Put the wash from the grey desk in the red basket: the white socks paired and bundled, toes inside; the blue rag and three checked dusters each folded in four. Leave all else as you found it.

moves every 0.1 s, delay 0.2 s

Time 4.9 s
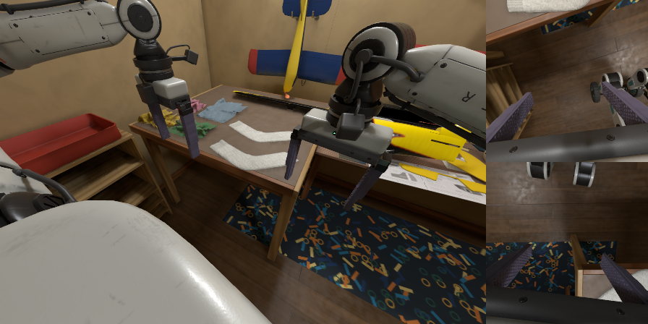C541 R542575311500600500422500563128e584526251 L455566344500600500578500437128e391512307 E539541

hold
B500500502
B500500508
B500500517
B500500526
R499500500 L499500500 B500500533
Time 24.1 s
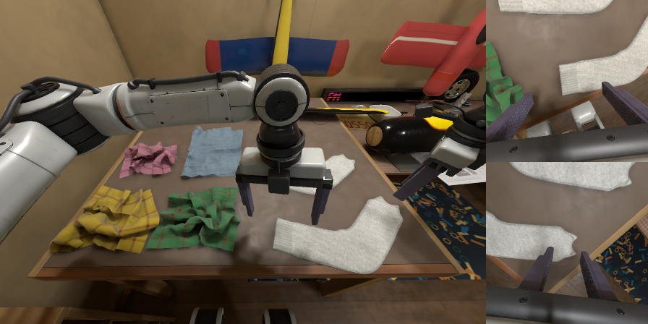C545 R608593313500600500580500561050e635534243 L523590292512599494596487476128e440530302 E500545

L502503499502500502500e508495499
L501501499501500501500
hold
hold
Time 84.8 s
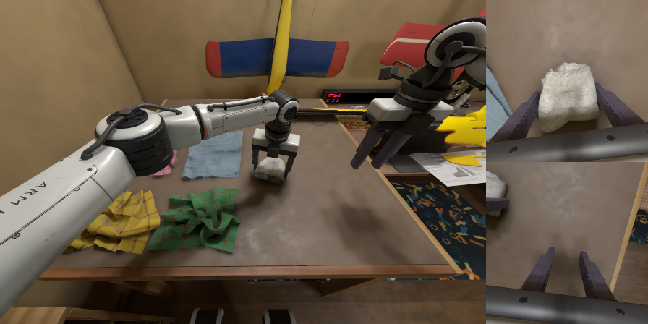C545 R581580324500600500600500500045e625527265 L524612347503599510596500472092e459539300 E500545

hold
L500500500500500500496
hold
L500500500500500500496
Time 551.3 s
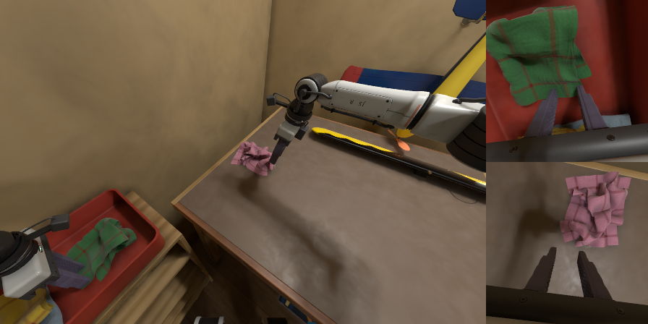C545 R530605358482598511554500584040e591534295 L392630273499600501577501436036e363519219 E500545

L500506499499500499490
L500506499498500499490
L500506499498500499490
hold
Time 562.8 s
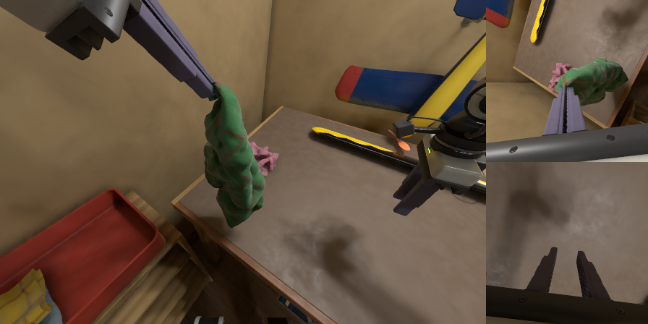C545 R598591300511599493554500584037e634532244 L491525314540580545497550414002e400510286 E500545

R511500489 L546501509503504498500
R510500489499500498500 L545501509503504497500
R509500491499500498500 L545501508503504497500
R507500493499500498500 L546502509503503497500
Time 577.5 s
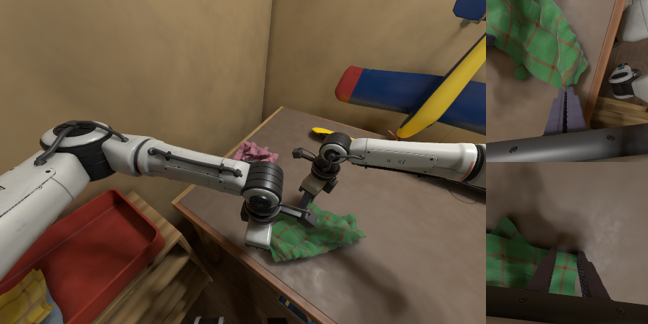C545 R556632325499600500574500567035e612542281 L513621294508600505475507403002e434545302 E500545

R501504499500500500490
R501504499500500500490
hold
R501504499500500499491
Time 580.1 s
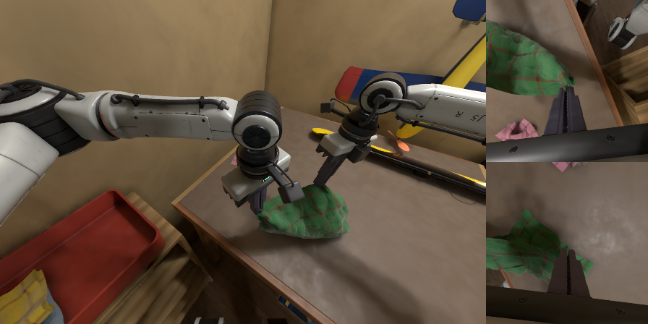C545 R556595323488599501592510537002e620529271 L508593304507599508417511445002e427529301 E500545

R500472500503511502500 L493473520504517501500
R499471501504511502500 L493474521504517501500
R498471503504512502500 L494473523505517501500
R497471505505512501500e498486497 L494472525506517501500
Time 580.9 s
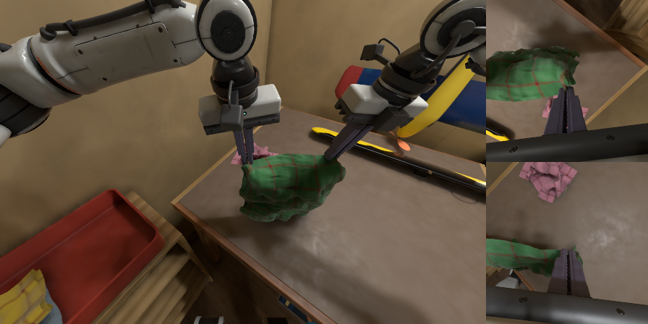C545 R554568326486597519599514505002e621519267 L502568324512597519401514495002e421518298 E500545

R491479516508512500500 L494479538510514499500
R491480521510512499500 L494480542511513499500
R491483521510510498500 L494483540510511499500
R492487519508508498500 L495487534508509498500
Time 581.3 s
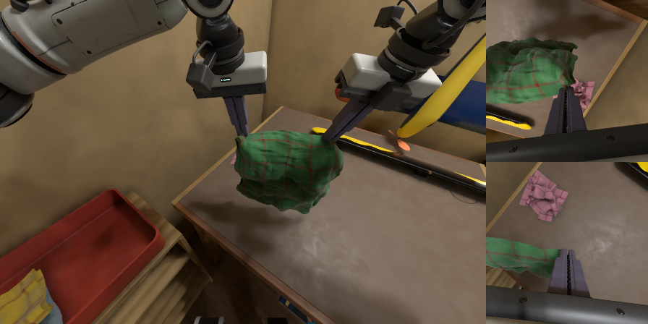C545 R551557333492593535598513487002e617513270 L499557343519594530403513522002e419517297 E500545

R496493512505505499500 L497493520505505499500
hold
hold
R500500499
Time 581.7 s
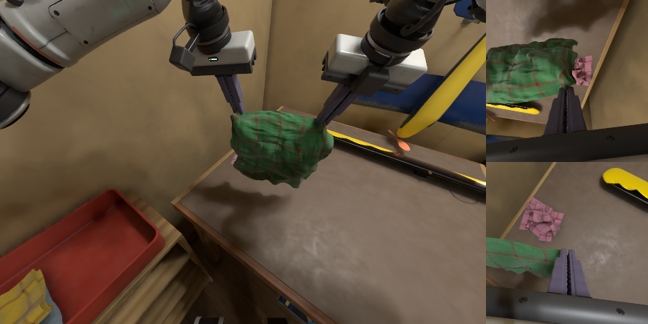C545 R548553338497590543597513480002e614511273 L497553352523591535406512531002e419518297 E500545

hold
R500500500
hold
hold
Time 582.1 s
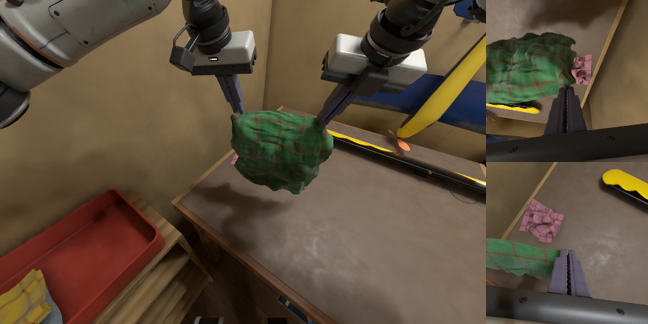C545 R548553338497590543597513480002e614511273 L497553352523591535406512531002e419518297 E500545

hold
hold
hold
hold
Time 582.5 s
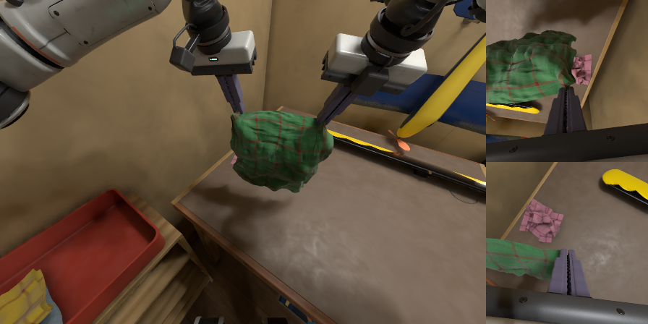C545 R548553338497590543597513480002e614511273 L497553352523591535406512531002e419518297 E500545

hold
hold
hold
hold
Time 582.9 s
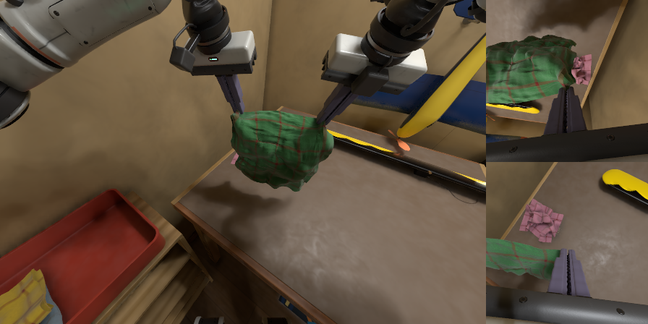C545 R548553338497590543597513480002e614511273 L497553352523591535406512531002e419518297 E500545

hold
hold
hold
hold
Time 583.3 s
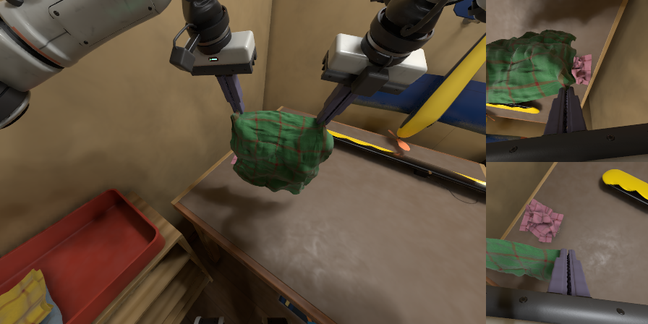C545 R548553338497590543597513480002e614511273 L497553352523591535406512531002e419518297 E500545

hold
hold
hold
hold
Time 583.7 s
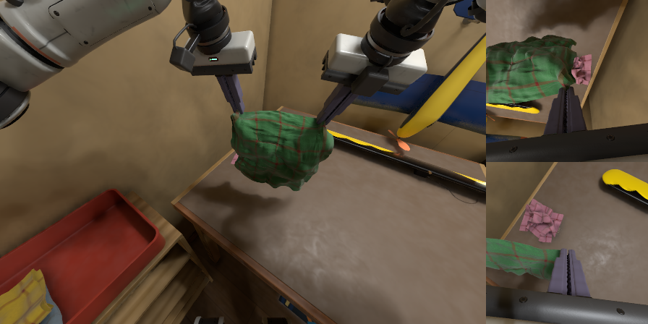C545 R548553338497590543597513480002e614511273 L497553352523591535406512531002e419518297 E500545

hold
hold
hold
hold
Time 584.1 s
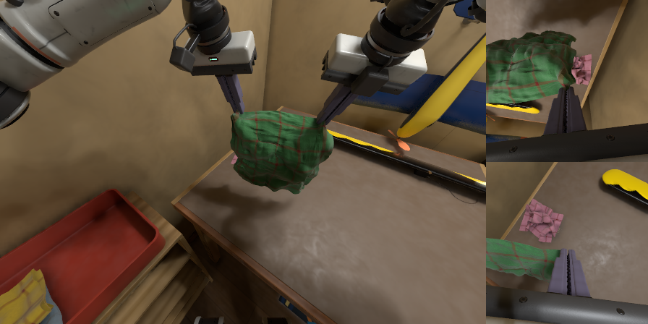C545 R548553338497590543597513480002e614511273 L497553352523591535406512531002e419518297 E500545

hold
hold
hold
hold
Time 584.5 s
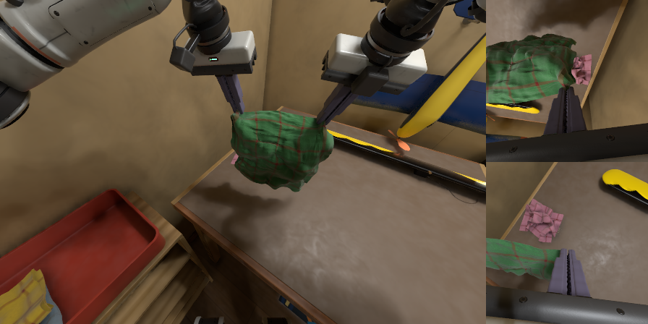C545 R548553338497590543597513480002e614511273 L497553352523591535406512531002e419518297 E500545

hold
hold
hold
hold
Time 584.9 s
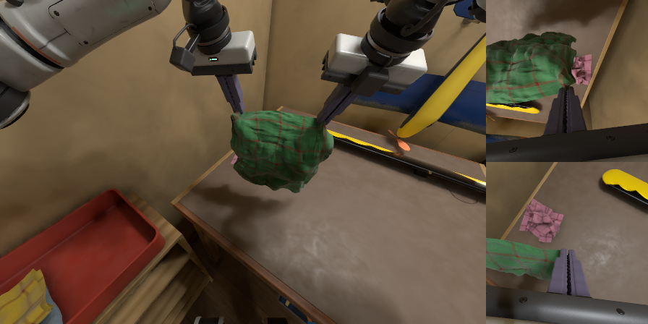C545 R548553338497590543597513480002e614511273 L497553352523591535406512531002e419518297 E500545

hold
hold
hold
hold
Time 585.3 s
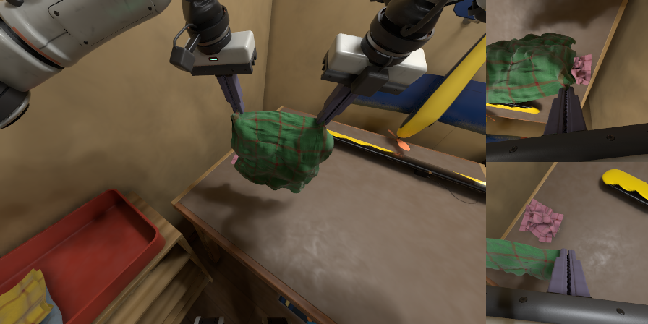C545 R548553338497590543597513480002e614511273 L497553352523591535406512531002e419518297 E500545

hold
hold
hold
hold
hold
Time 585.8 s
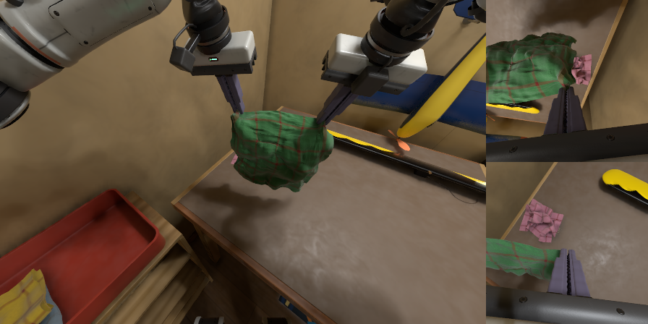C545 R548553338497590543597513480002e614511273 L497553352523591535406512531002e419518297 E500545

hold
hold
R504513507502501500500 L500513508502500499500
R506526512503501499500 L500526513503500499500e494511501
R503532502500500500500 L498532503500500500500
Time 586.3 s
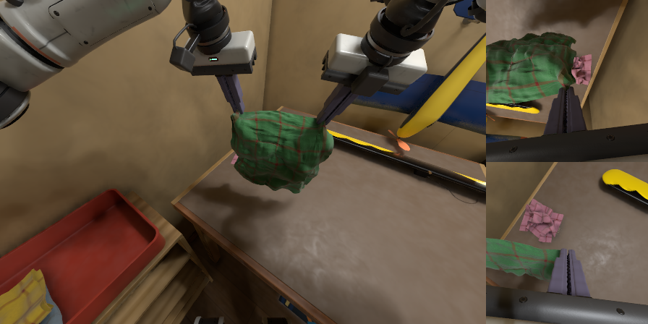C545 R549554339497590543597513480002e614512273 L498554352524590536406513531002e418519297 E500545

R498530487497500501500 L495530488498500501500
R495526478496500500500 L492527478496500502500
R494523474495500500500 L492523474495500502500
R494522472493501500500e502502499 L491522472495500503500
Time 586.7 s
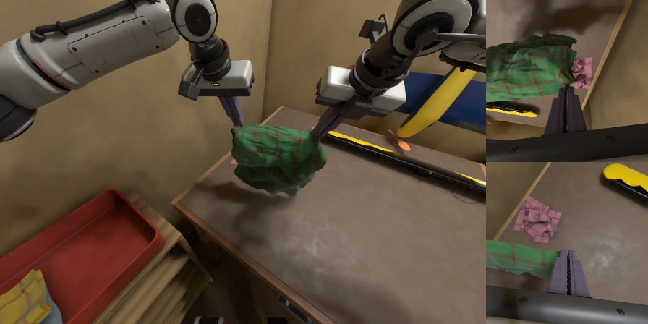C545 R549567337496591542597514480003e616517273 L496567351523591535406512531002e414525297 E500545

R494521470493501500500 L491521471494499504500
R493520470493500500500 L491520471494499504500
R494520470493500500500 L491520471494500503500
R494519470493501500500 L491520471493500503500
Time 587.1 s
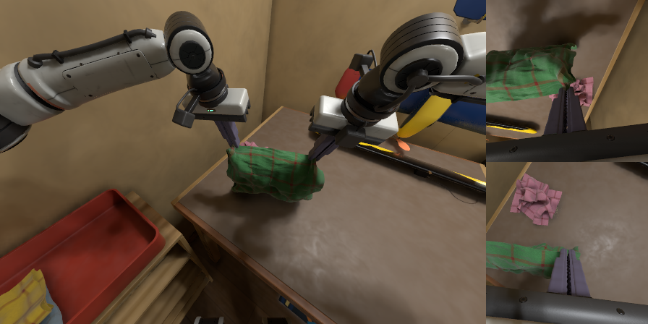C545 R546577325496594535597512478003e617519273 L493577339520594528405511529002e410528296 E500545

R493519470493501500500 L490520470493499503500
R493519470493500500500 L490519470494500503500
R493519469493500500500e498501503 L491518470494500504500e494503497
R493519469493500500500 L491518469493500504500
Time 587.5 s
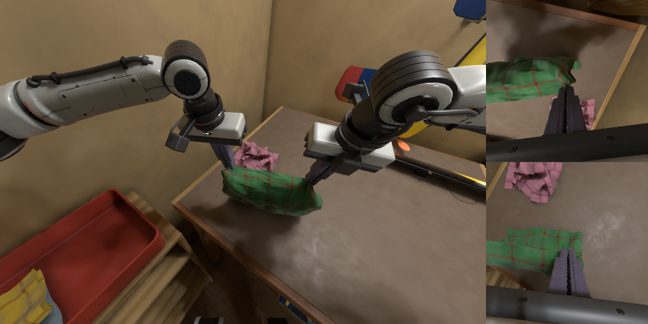C545 R542585312495597525597511477003e617522273 L490585326516597520404511528002e406532295 E500545

R493518469493500500500 L491518469493500503500
R493520467492500500500 L490520468493500504500
R492521466492500500500 L489521467493500504500
R493519469492500500500 L490519470493500504500
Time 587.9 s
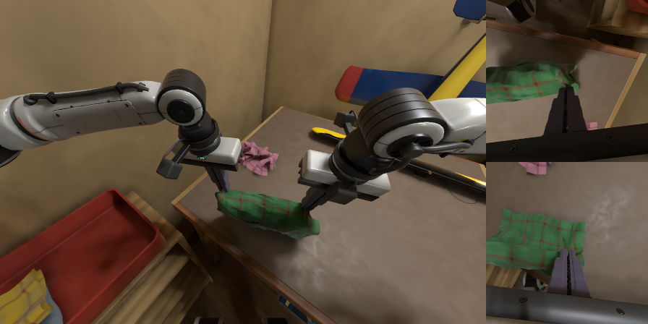C545 R539594299494599516597510476003e616524275 L486594312512599511404509527002e404535294 E500545

R494516474493501500500 L492516475494500503500
R498510485 L495509485
R500503495 L497503495
R501500499
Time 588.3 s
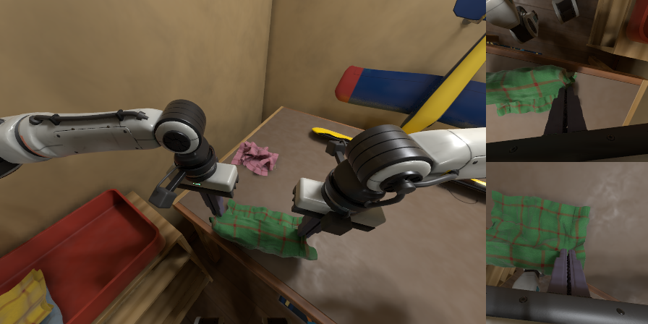C545 R535601286493600506596508474003e614527278 L483601300509600502404508526002e402538293 E500545

hold
hold
R506506513498500499500 L503506513498500503500
R510513525496500498500e501505500 L508513526497500504500
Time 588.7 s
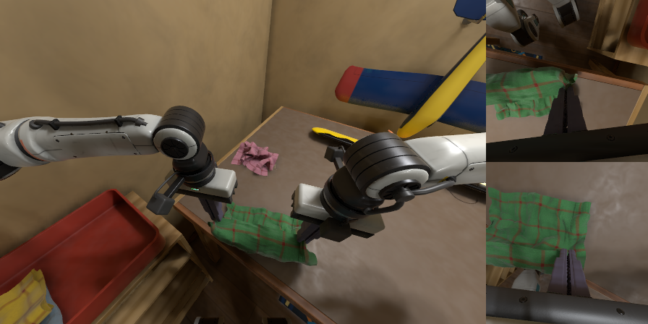C545 R535602287493600505596508474003e614527278 L483602301508600501404508526002e402538293 E500545

R512517530496500498500e500505501 L510517530498500503500
R511518529 L509518529500500502500e517504507
R511519527500500498500 L508520528501500502500
R511522526500500497500 L508522527501500502500
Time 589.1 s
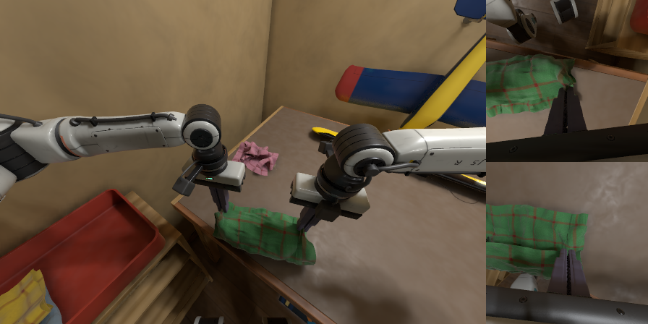C545 R539609298494600501596506474003e615530278 L487609311505600498403505525002e410541297 E500545

R509526524 L507526524501500502500
R508528521500500497500 L506527521501500502500
R507530517 L504529517502500503500
R506529512500500498500 L503530513
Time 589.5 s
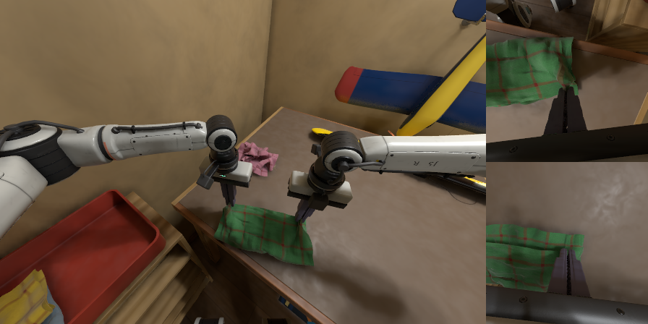C545 R543620308497600500597502474003e612535281 L490620321502600498403503525002e418546299 E500545

R504518507500500498500 L501519508
R502506503 L499506503501501501500
hold
hold
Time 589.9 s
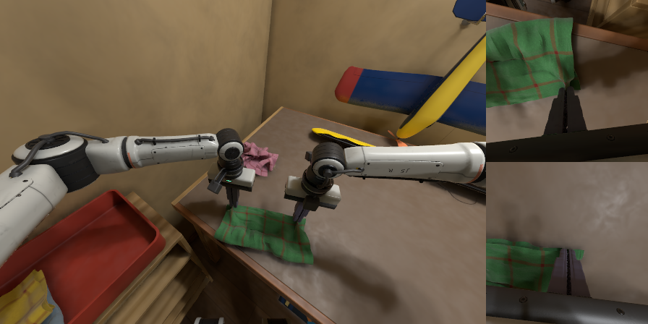C545 R544629311499600500597501474003e610539282 L492629325501600500403501526002e422550299 E500545

hold
R501507502 L499507503
R502513503500500499510 L499513504500499501507
R504510502500500499507 L497511503
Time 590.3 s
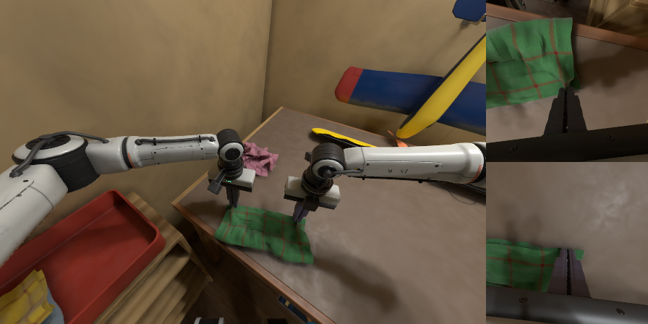C545 R544631312499600500597501474003e610540283 L492631325500600500403500526002e422551299 E500545

R505504500500500500516 L495504503500500501515
R507501499 L494501503
R506501499500500499517 L495501502500500500512
R506501499 L495501502
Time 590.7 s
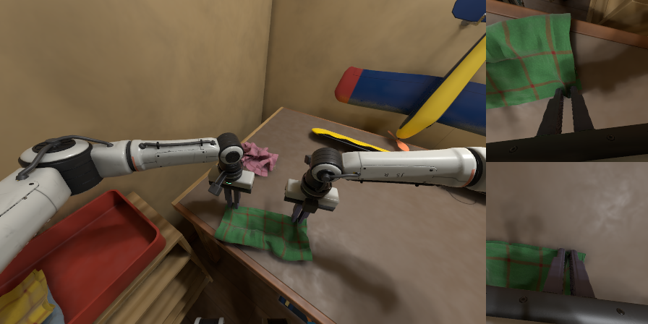C545 R546632311499600500597501474025e611541282 L490632326500600500403500525026e422552299 E500545

R505501499500500499509 L494501502500500500509
R505501499 L495501502
R505501499 L496501501
L497501501
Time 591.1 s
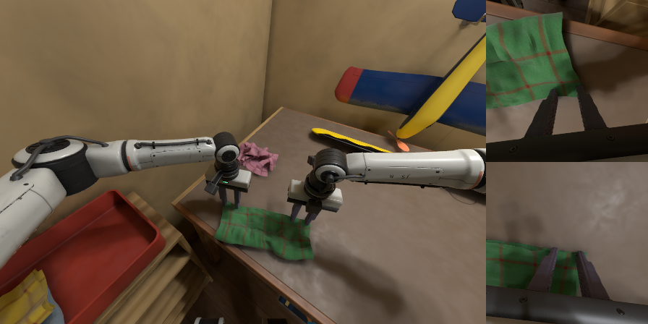C545 R548632311500600501597500474036e612541281 L488632327500600500403500525035e420552299 E500545

hold
hold
R502490500 L498489501
R502477500499500500503 L498477501500500501503
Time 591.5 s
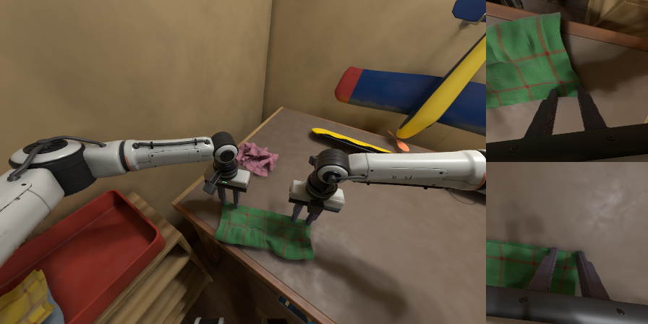C545 R548632311500600500597500474036e613541280 L488632327500600499403500525035e419552298 E500545

R500470499500500500503 L500470499
R500470497500500500504 L499470496500500500504
R500472495 L498472496
R499477494 L497477496
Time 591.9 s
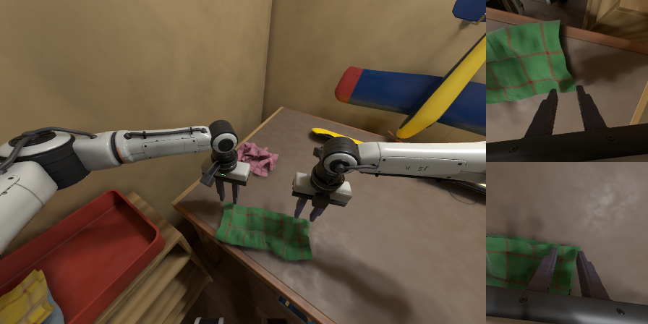C545 R549619310499600500597501474040e615536278 L487619326500600500403500525039e418547299 E500545

R499487496 L498487497
R500496499
hold
hold
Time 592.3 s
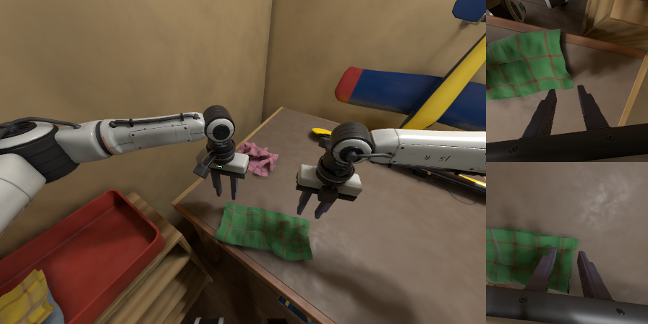C545 R549614308500600500597500474040e616533277 L486614325500600500403500525039e416544299 E500545

hold
hold
R498495515501499499500e493494506 L515501490500500500511e511497503
R496490532503498499500e487492512 L530501480500500500521
R494488543503498499500e482493516 L538501475
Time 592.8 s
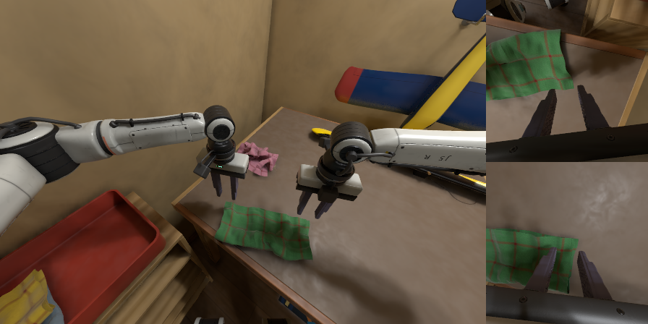C545 R548613311500600501597500474040e615532278 L489614323500600500403500525039e418543299 E500545

R491487547504498499500e480495517 L540501473500500500522
R486490546504498499500e477496518 L535502476
R483495543505498499497e473497519 L527503481
R476499543505498499500 L520506485
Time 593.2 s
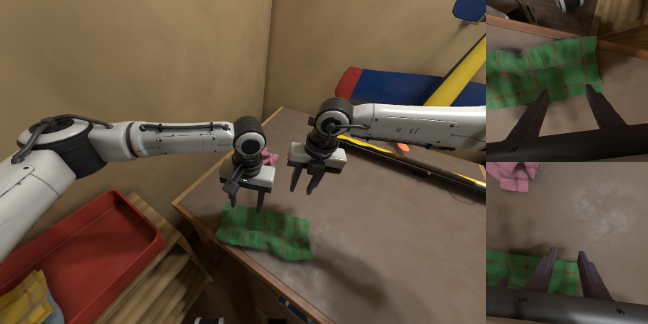C545 R543608333501600506598500478040e605530286 L507615311500600500403500526067e431544302 E500545

R471500543505498499500 L516508487500500500503
R469500542505498499500 L513509489
R469500539506498500500 L511509491
R472500533505498500500 L508508492
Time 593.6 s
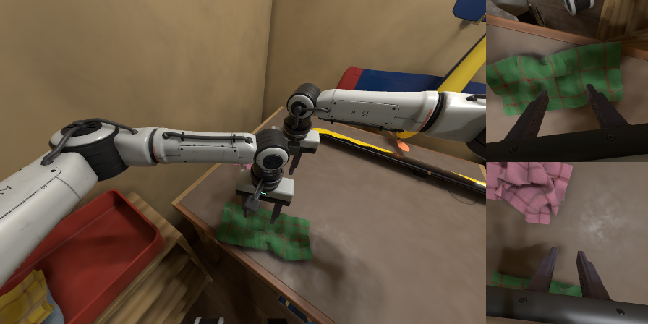C545 R533608350503599512598500480037e589530295 L513618306499600500403499525070e439546302 E500545

R478500526504498499500 L506507493
R488500515 L504504497
hold
hold
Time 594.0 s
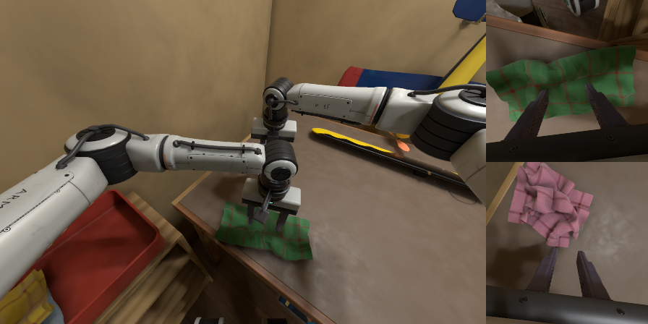C545 R523608361503599517599500483037e576532300 L516621303499600500403500525070e442548301 E500545

hold
L499507500
L500514499
L500519499500499500500
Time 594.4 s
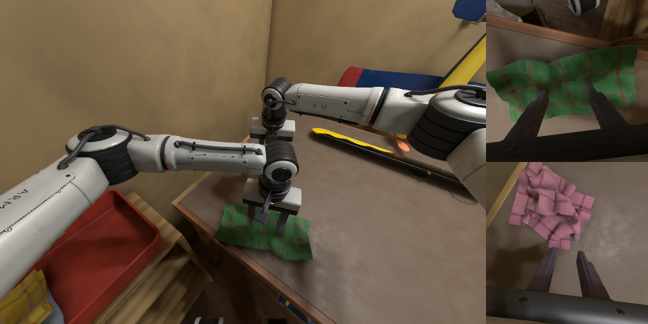C545 R523608361503598517599500483037e576532299 L516622303500600500403500525070e441549301 E500545

L500521499500498500500
L500520499
L500516499
L500509500
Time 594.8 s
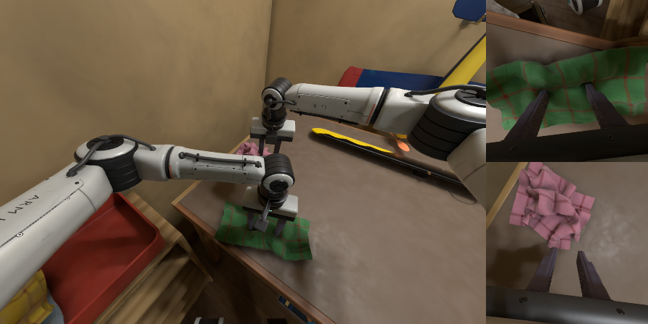C545 R523608361503598517599500483037e577532299 L516632303499600500403500524070e442553301 E500545

L499504500500499500503
L499504500500499500503
L499504500500500500503
L499504500500500501503
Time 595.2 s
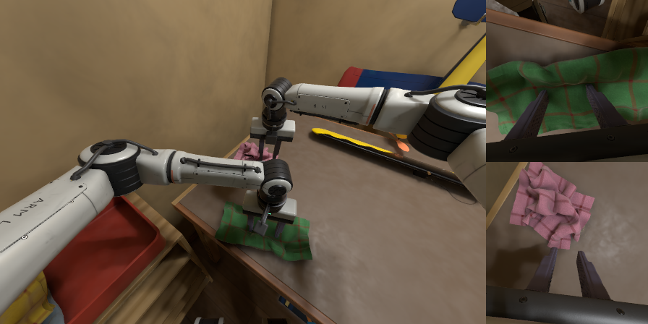C545 R523608361503598517599500483037e577532300 L516632303500600500403500523070e442554301 E500545

L499504500500500501503
L499504500500500500497
hold
hold
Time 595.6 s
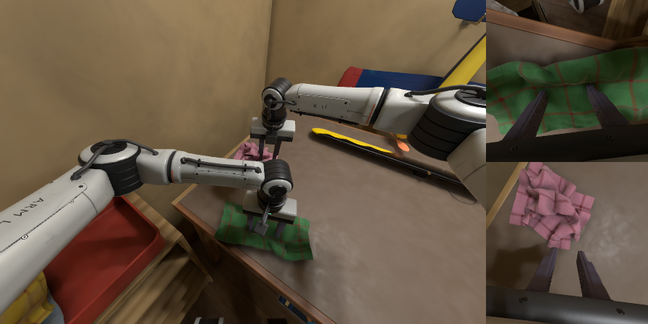C545 R523608361503598517599500483037e577532300 L516632303500600500403500523073e442554301 E500545

L499504500500500501490
hold
L499504500500500500490
L499504499499500500490
L499504499499499501490
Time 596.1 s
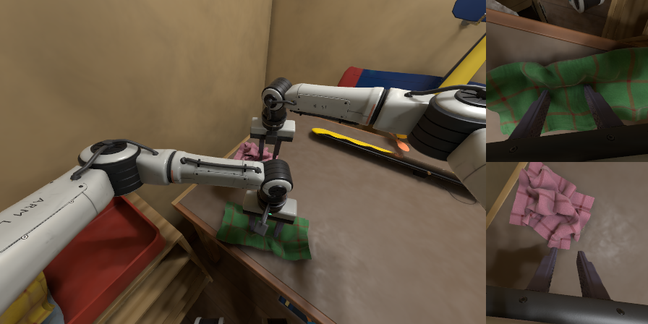C545 R523608361503598517599500483037e576532300 L516632303500600500403500524060e442554301 E500545

L499504499500500501490
L499504500500500500490
L499504500500500500490
L499504500500500501490
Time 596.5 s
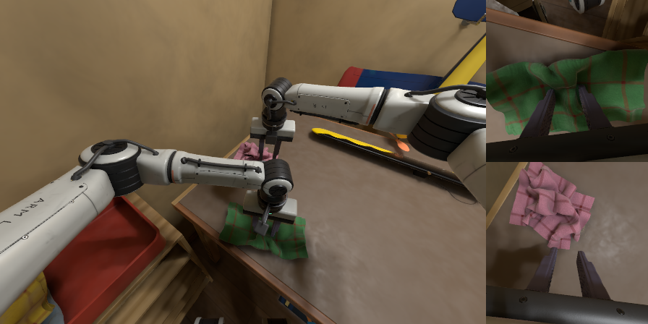C545 R523608361503598517599500483037e576532300 L516632303500600500403500523040e442554300 E500545

L499504499500500501490
L499504499500500500490
L498504500499500500490
L498504500499500501490
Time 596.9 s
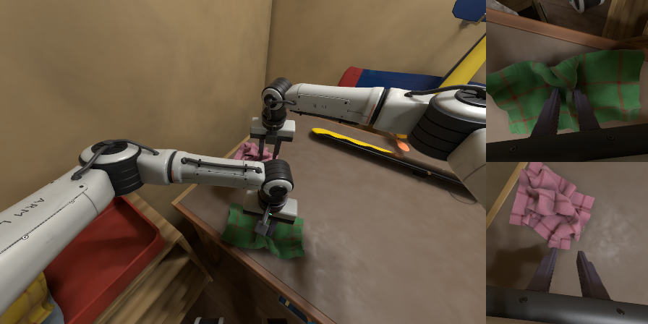C545 R523608361503598517599500483037e576532300 L516632303500600500403500523022e442554300 E500545

L498504500500500501492
L499504500500500500494
hold
hold
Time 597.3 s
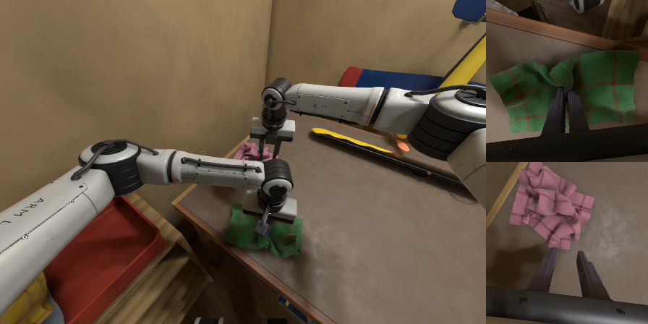C545 R523608361503598517599500483037e577532300 L516632303500600500403500523005e442554300 E500545

hold
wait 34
L499492499
L499478499
L500465500500500500495
